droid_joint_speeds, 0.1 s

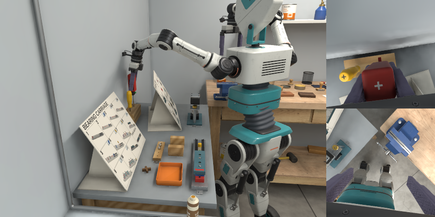R joints 140 20 -92 97 -41 98 -99, 302 -37 387, 0 0 -100, 0 -100 0, 128. L joints -38 128 18 73 -63 70 -126, 510 553 193, 12 17 -98, 81 -59 -1, 42. Torso joints 384. Base. Camera -956 1105 623, 83 -44 -34, -47 -88 -2

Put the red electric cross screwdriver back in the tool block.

[-0.01, -0.04, -0.01, -0.04, 0.00, 0.01, -0.01, 0.00, -0.25, -0.04, -0.02, 0.06, -0.04, -0.29, 0.07, 0.75, -0.002, 0.000, 0.000, 0.00]
